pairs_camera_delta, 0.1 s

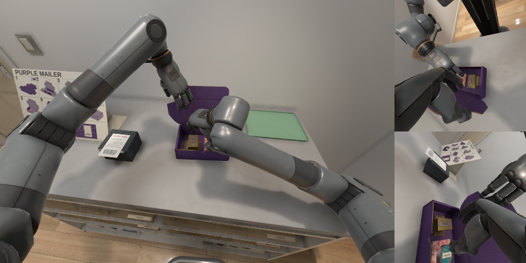R 15 5 568, 12 46 88, -77 -52 37, 54, tips 17 12 123, 27 82 125, 6 82 125, -16 82 121. L -84 -116 558, -7 33 94, -68 -70 20, 54, tips 17 -12 124, 27 -81 125, 6 -82 125, -16 -82 121. Base. Camera 1387, 0 -70 -71

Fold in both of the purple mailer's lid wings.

R: position x=+11 y=-9 z=-9 rotation rx=+1.5 ry=-4.6 rz=-8.2 grip=+1 thumb thumb_x=+0 thumb_y=-1 thumb_z=+0 index index_x=+0 index_y=+0 index_z=+0 middle middle_x=+0 middle_y=-1 middle_z=+0 ring ring_x=+0 ring_y=+0 ring_z=+0 | L: position x=-4 y=+0 z=+16 rotation rx=+0.5 ry=+5.3 rz=+7.5 grip=+1 thumb thumb_x=+0 thumb_y=+0 thumb_z=+0 index index_x=+0 index_y=+0 index_z=+0 middle middle_x=+0 middle_y=+0 middle_z=+0 ring ring_x=+0 ring_y=+0 ring_z=+0 | base forward=+0 left=+0 turn_left=+0.0
